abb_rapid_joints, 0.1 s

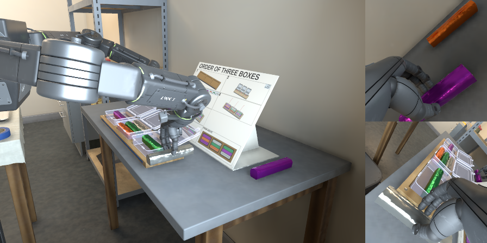R joints 87 53 -104 84 129 -65 -84, 501 -228 69, 0 0 -100, -20 98 0, 22, tips 13 20 104, 20 54 106, 5 54 106, -9 36 47, -18 35 43. L joints 93 41 -123 62 76 -34 52, 680 357 41, 0 0 -100, -97 -23 0, 24, tips 13 -19 104, 20 -55 105, 5 -55 105, -8 -34 55, -18 -33 50. Torso joints 686. Base. Camera 306 -917 391, 30 90 -32, 95 -32 -1
T_ROB_R: MoveAbsJ [87.2,53.4,-103.8,84.3,128.6,-65.4,-84.4], vmax, fine, tool0;
T_ROB_R: g_MoveTo 22.1;
T_ROB_R: Set_thumb [12.8,19.6,104.5];
T_ROB_R: Set_index [20.0,54.3,105.6];
T_ROB_R: Set_middle [4.9,54.3,105.6];
T_ROB_R: Set_ring [-8.5,35.7,47.0];
T_ROB_R: Set_little [-18.3,35.2,43.1];
T_ROB_L: MoveAbsJ [92.6,41.4,-123.1,62.5,75.7,-34.4,51.8], vmax, fine, tool0;
T_ROB_L: g_MoveTo 24.2;
T_ROB_L: Set_thumb [12.5,-18.5,104.3];
T_ROB_L: Set_index [19.9,-55.1,105.2];
T_ROB_L: Set_middle [5.0,-55.5,105.0];
T_ROB_L: Set_ring [-8.1,-33.5,55.1];
T_ROB_L: Set_little [-17.9,-32.8,49.7];
Set_torso [685.6];
Set_base [0.0,0.0,0.0];

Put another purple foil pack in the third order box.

T_ROB_R: MoveAbsJ [88.0,53.5,-104.4,84.5,128.9,-65.4,-84.3], vmax, fine, tool0;
T_ROB_R: g_MoveTo 7.2;
T_ROB_R: Set_thumb [13.9,34.9,100.1];
T_ROB_R: Set_index [18.8,45.9,103.3];
T_ROB_R: Set_middle [5.2,46.9,103.0];
T_ROB_R: Set_ring [-8.6,35.9,46.6];
T_ROB_R: Set_little [-17.9,35.2,43.1];
T_ROB_L: MoveAbsJ [99.1,45.3,-122.4,73.3,71.4,-41.1,57.0], vmax, fine, tool0;
T_ROB_L: g_MoveTo 7.4;
T_ROB_L: Set_thumb [14.3,-34.8,100.7];
T_ROB_L: Set_index [19.0,-49.1,103.2];
T_ROB_L: Set_middle [5.0,-49.5,102.0];
T_ROB_L: Set_ring [-8.1,-33.5,52.1];
T_ROB_L: Set_little [-16.9,-32.8,47.8];
Set_torso [682.9];
Set_base [-0.2,0.1,0.0];
